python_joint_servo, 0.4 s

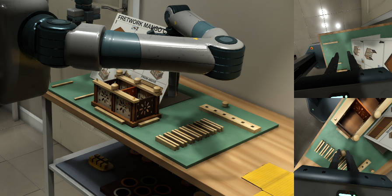R joints 87 49 -83 120 -90 95 -51, 524 -237 139, 1 0 -100, 85 52 1, 24. L joints 108 52 -106 120 98 -83 -24, 516 264 165, 0 0 -100, 100 -1 0, 36. Torso joints 667. Camera -596 -1293 747, 64 67 -38, 74 -67 5
right.servo_j([1.516, 0.858, -1.448, 2.091, -1.575, 1.653, -0.887])
right.gripper.move(0.024)
left.servo_j([1.882, 0.911, -1.850, 2.103, 1.716, -1.444, -0.420])
left.gripper.move(0.036)
torso.move(0.667)

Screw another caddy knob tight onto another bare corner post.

right.servo_j([1.550, 0.821, -1.434, 2.270, -1.512, 1.668, -1.526])
right.gripper.move(0.001)
